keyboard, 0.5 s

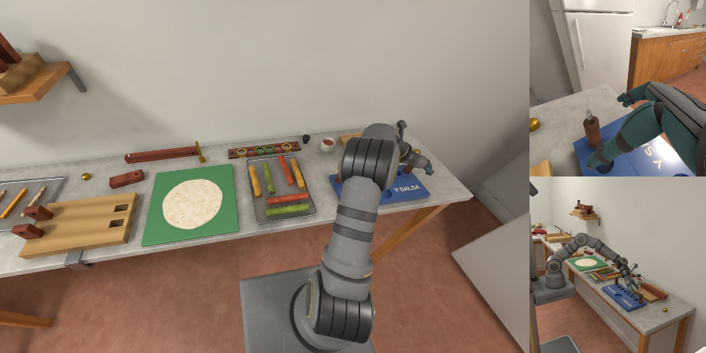R 525 530 507, 47 74 49, 72 0 -69, 81, tips 13 -10 103, 18 88 105, 3 90 105. Base. Head -10 50. Camera 631, 0 77 64, 100 0 0

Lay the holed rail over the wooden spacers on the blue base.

> a51 r4 w16 k3 q14 j3 x13 thumb 0 9 1 index 0 -7 1 middle 0 -9 0
